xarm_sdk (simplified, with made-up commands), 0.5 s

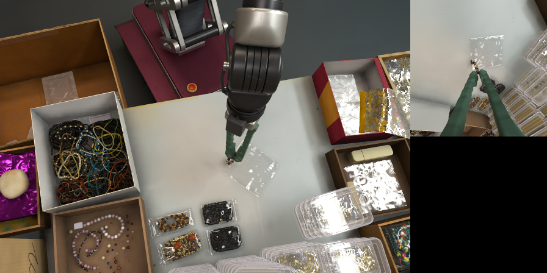R 719 -259 861, 23 -7 -97, 84 52 17, 4. Camera 828 -460 1506, -26 23 -94, 48 87 8
arm.set_servo_cartesian([718.6, -259.3, 861.1, 170.3, 10.2, 119.8])
arm.set_gripper_position(33)

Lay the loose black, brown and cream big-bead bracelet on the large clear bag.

arm.set_servo_cartesian([758.6, -237.2, 815.6, 169.5, 10.8, 118.2])
arm.set_gripper_position(8)
